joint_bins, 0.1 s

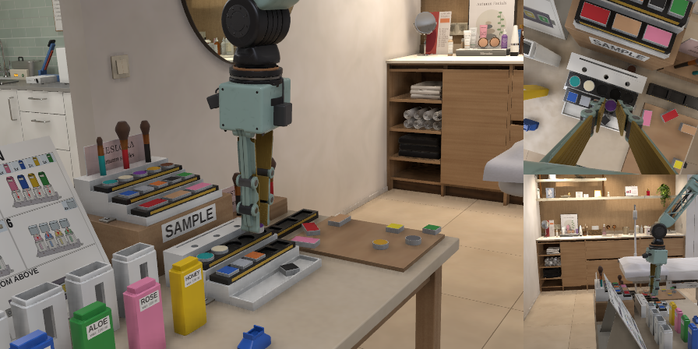R joints 5 31 110 0 35 -16, 756 -60 106, 7 0 -100, 18 -98 1, 28. Torso joints 36. Camera 92 798 455, 58 -77 -25, -81 -59 -5

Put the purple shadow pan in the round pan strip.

128 130 125 136 129 131 26 128
